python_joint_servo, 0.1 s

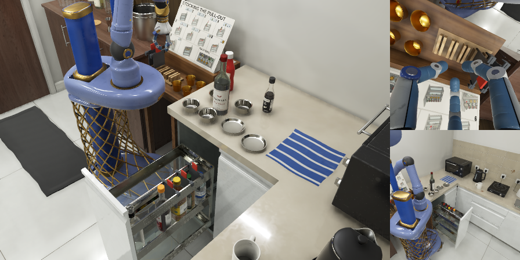R joints -63 7 23 129 -4 44 -63, 90 326 615, 0 0 -100, -89 46 0, 28, tips 0 -22 146, 19 11 146, -19 11 146. Torso joints 579. Base. Camera 980 -1163 1480, -33 69 -65, 90 43 1
arm.servo_j([-1.102, 0.125, 0.399, 2.256, -0.076, 0.770, -1.107])
arm.gripper.move(0.028)
arm.move_thumb(0.000, -0.022, 0.146)
arm.move_index(0.019, 0.011, 0.146)
arm.move_middle(-0.019, 0.011, 0.146)
torso.move(0.579)
base.move(0.000, 0.000, 0.000)

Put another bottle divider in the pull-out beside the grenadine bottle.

arm.servo_j([-1.244, 0.189, 0.389, 2.157, -0.090, 0.806, -1.041])
torso.move(0.580)
